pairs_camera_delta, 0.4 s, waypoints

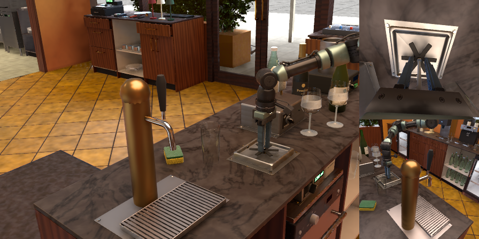R 292 92 1366, 5 92 38, -68 31 -67, 29. Camera 659, -5 -92 -38

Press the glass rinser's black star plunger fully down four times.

position x=+0 y=-7 z=-3 rotation rx=-0.3 ry=+0.1 rz=-0.2 grip=+1
